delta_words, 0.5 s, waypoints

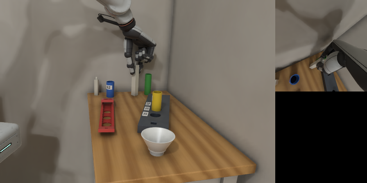R -1 194 970, -1 100 0, 68 1 73, 4, tips 21 48 176, 22 86 178, 9 62 97, -14 57 87, -30 57 78. Camera 313, 1 29 96, 100 -4 0

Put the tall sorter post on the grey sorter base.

R right 41 up 39 near 32 ccw 14 close 4t501514496i502486496m500500494r499502494l499502495
